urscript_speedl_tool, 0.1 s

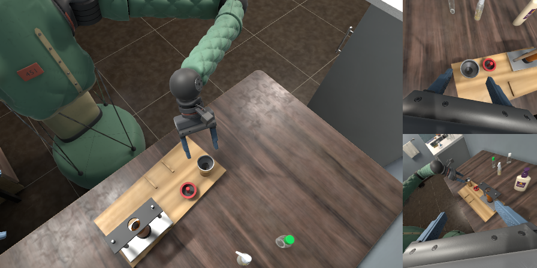R -395 515 115, 75 57 33, 29 17 -94, 110. L 1 739 331, 21 81 -55, -94 0 -35, 78. Camera 1614, 0 89 46, 100 0 0

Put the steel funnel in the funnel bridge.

speedl(in_tool([0.000, 0.000, 0.000, 0.00, 0.00, 0.00]), a=5) # right
rq_move(0) # right
speedl(in_tool([-0.001, -0.005, 0.086, 0.00, 0.00, 0.00]), a=5) # left
rq_move(75) # left
